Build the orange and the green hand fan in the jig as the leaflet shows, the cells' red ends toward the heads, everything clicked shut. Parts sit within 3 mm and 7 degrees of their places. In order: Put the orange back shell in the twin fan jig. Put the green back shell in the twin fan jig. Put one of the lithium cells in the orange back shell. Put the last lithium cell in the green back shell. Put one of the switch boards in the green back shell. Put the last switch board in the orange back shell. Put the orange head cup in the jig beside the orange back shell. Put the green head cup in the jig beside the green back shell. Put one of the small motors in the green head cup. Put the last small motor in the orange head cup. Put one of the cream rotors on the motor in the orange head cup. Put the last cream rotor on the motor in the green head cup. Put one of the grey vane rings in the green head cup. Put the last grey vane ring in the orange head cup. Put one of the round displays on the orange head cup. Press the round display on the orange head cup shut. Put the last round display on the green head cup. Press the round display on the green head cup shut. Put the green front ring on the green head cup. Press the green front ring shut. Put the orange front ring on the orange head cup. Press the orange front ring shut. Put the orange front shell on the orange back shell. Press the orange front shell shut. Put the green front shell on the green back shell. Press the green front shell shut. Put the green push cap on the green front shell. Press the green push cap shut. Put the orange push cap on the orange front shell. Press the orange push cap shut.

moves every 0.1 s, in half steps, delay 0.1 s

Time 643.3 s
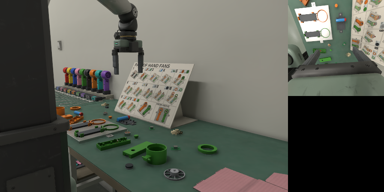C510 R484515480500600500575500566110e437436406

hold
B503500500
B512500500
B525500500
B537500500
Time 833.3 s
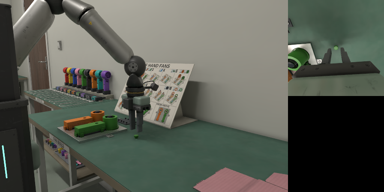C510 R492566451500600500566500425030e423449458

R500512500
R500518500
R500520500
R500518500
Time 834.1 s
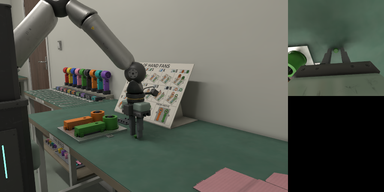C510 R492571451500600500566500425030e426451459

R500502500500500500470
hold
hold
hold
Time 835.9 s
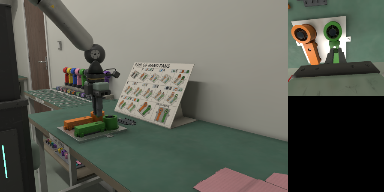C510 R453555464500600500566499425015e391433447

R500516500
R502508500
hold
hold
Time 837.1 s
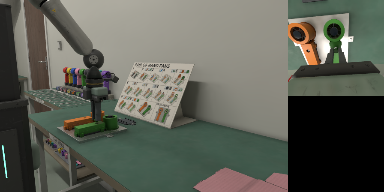C510 R453560464500600500566500425015e394434450

R500508500
R500508500
R500508500
hold
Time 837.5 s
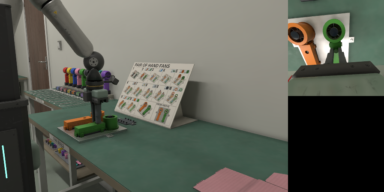C510 R453562464500600500566500425015e395435452

hold
R500502500500500500510
R500502500500500500508
hold
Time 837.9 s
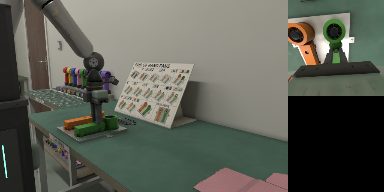C510 R453562464500600500566500425025e395435452

hold
R500496500
R500488500
R500484498
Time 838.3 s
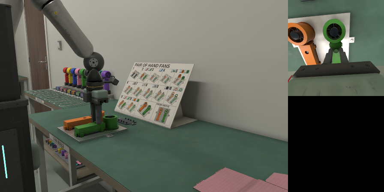C510 R453562464500600500566500425023e395435452

R500488498
R500494500
hold
hold
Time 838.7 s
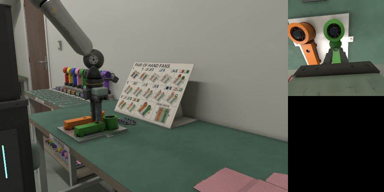C510 R453559464500600500566500425023e393434450

R500500500500500500477
hold
hold
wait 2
R500506500
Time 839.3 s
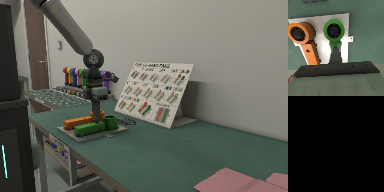C510 R453559464500600500566500425000e393434450

R500510500
R500512500
R498512500
R498516500
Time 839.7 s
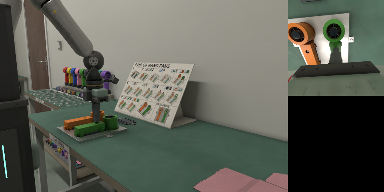C510 R453561464500600500566500425000e394434451

R498520500
R498526500
R498528500
R498530500
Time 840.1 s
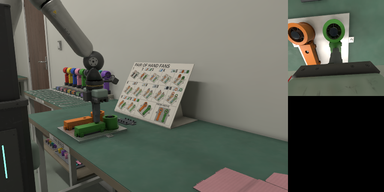C510 R453561464500600500566500425000e395434452

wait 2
R498514500
R498500500
R498486500
R500472506
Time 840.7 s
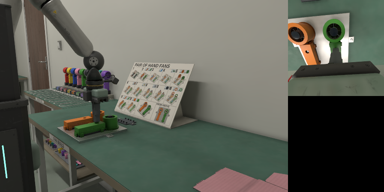C510 R453561464500600500566500425000e394434451

R503460528
R505458554500500500530
R506474586
R509492610
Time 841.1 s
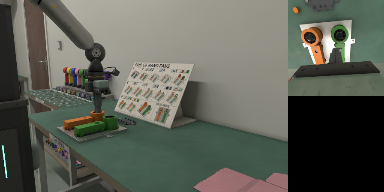C510 R453552473500600500566500425016e390433449

R510508620e521522563
R510516620e523528567
R512524618e522536575
R510530614502500500500
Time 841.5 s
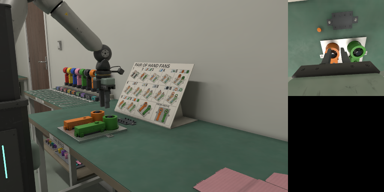C510 R456554499500600499566499425030e394438462

R509538592
R505542568
R504538540
R503530516
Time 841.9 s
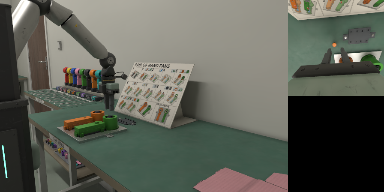C510 R457563517500600500566500425030e398446477

R502516504
hold
R500500500
hold
R500502500
R500506500
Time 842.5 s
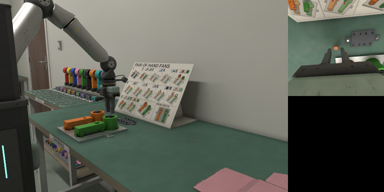C510 R458566518500600500566500425030e400449480

R500512498
R500518498
R500520500
R500518500
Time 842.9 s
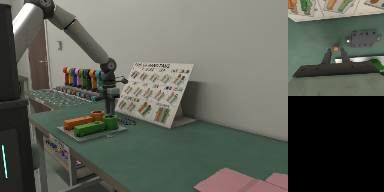C510 R458568518500600500566500425030e401450481

R500514500
R500510500
R500506500
hold
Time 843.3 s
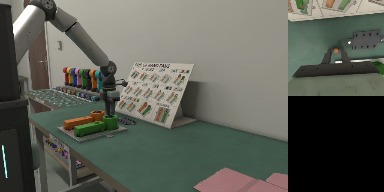C510 R458571518500600500566500425030e402451482

hold
R500502500500500500470
hold
R500500500
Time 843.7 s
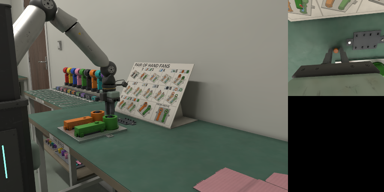C510 R458572518500600500566500425016e402451482

hold
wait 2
R500488500
R498472498
R496450492
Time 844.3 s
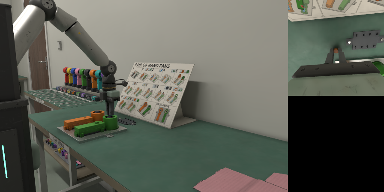C510 R458570518500600500566500425015e402451482

R489436481
R472432455
R456438430
R446452415
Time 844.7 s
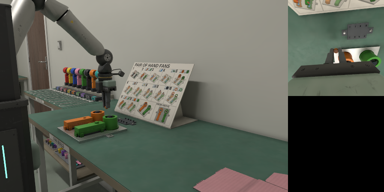C510 R453556511500600500566500425015e396443473

R441466407
R439482407
R444498413
R461522438
